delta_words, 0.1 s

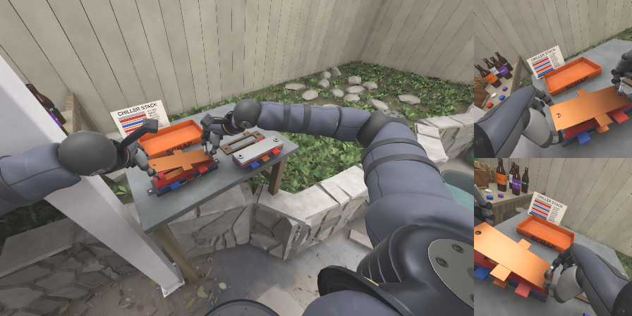R -102 393 457, -29 95 -9, -56 -9 82, 11, tips 16 26 123, 17 61 122, 6 44 65, -10 40 58, -21 40 52. L -250 362 352, 19 95 24, 56 9 -82, 34, tips 15 -13 124, 15 -80 125, 7 -44 65, -9 -41 57, -21 -41 52. Base. Camera 466, 0 69 73, 100 0 0

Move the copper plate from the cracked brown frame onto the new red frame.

R left 1 up 13 away 1 tipnear 2 tipright 1 close 7t500502500i499504501m500500502r500500502l500500502 L left 3 up 2 tipnear 2 ccw 1 tipright 1 close 15t501476496i502522496m500499498r499499499l500500500 B500500500
